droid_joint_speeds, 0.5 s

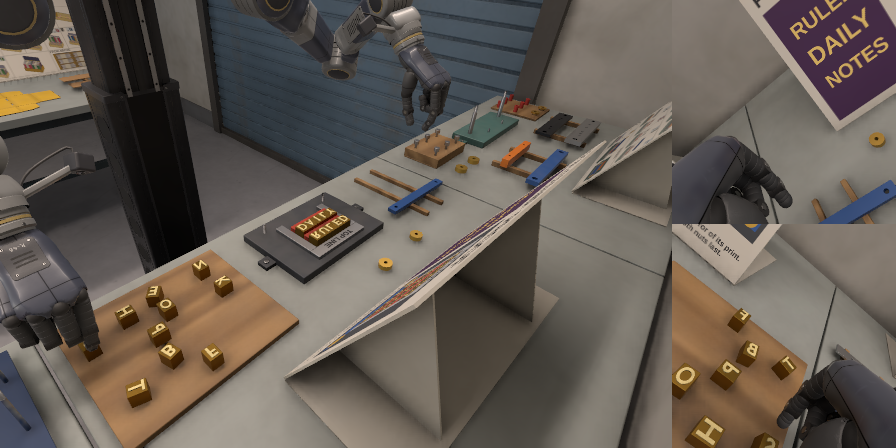R joints 103 82 -120 127 37 -41 46, 350 -318 903, 1 1 -100, 100 1 1, 15, tips 15 26 125, 15 68 125, 7 44 74, -10 40 66, -21 39 60. L joints 86 58 -69 123 56 -88 21, 410 324 1024, 0 0 -100, -100 1 0, 10, tips 15 -29 124, 15 -65 125, 6 -43 74, -10 -40 66, -21 -39 60. Torso joints 606. Base. Camera 771 -351 1305, -51 62 -59, 75 66 5

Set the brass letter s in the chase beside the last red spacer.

[-0.03, 0.02, -0.10, -0.04, -0.12, 0.08, 0.11, 0.84, 0.000, 0.000, 0.000, 0.000, 0.000, 0.000, 0.000, 0.000, 0.000, 0.000, 0.000, 0.000, 0.000, 0.000, 0.000, -0.01, 0.01, 0.01, 0.00, 0.01, 0.00, 0.00, 0.90, 0.000, 0.000, 0.000, 0.000, 0.000, 0.000, 0.000, 0.000, 0.000, 0.000, 0.000, 0.000, 0.000, 0.000, 0.000, -0.002, 0.000, 0.000, 0.000]
